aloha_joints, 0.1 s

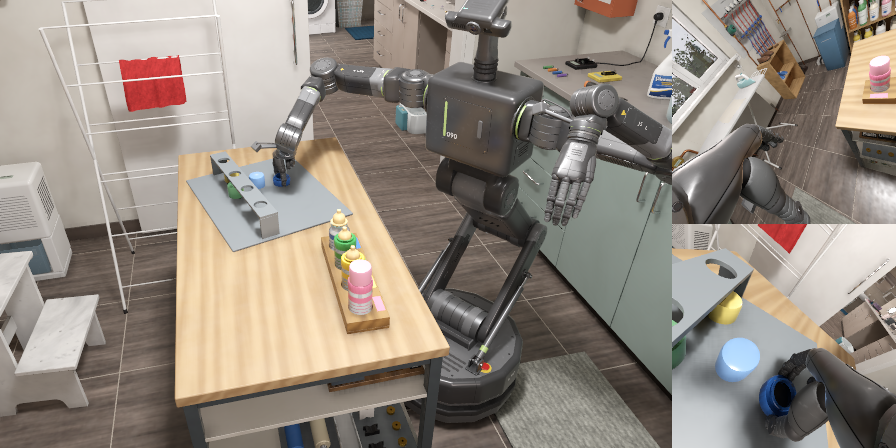R joints 87 81 -104 104 -117 101 -34, 325 -544 27, 0 0 -100, -50 -87 0, 56, tips 15 11 124, 24 80 126, 6 82 125, -10 41 66, -22 39 60. L joints 97 88 -54 126 84 -98 48, 349 395 317, 0 0 -100, -97 -25 0, 96, tips 15 12 123, 21 -106 124, 4 -106 125, -13 -107 122, -28 -104 102. Torso joints 277. Base. Camera 1399 759 950, -60 -58 -55, -69 72 -2
[1.687, 1.544, -0.946, 2.194, 1.472, -1.712, 0.834, 1.00, 0.015, 0.012, 0.123, 0.021, -0.106, 0.124, 0.004, -0.106, 0.125, -0.013, -0.107, 0.122, -0.028, -0.104, 0.102, 1.519, 1.410, -1.817, 1.809, -2.045, 1.769, -0.600, 0.58, 0.015, 0.011, 0.124, 0.024, 0.080, 0.126, 0.006, 0.082, 0.125, -0.010, 0.041, 0.066, -0.022, 0.039, 0.060, 0.277, 0.000, 0.000, 0.000]

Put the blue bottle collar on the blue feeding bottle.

[1.687, 1.544, -0.946, 2.194, 1.472, -1.712, 0.834, 1.00, 0.015, 0.012, 0.123, 0.021, -0.106, 0.124, 0.004, -0.106, 0.125, -0.013, -0.107, 0.122, -0.028, -0.104, 0.102, 1.519, 1.409, -1.817, 1.808, -2.045, 1.769, -0.600, 0.38, 0.017, 0.037, 0.120, 0.023, 0.071, 0.124, 0.006, 0.070, 0.123, -0.010, 0.041, 0.063, -0.021, 0.039, 0.058, 0.277, 0.000, 0.000, 0.000]
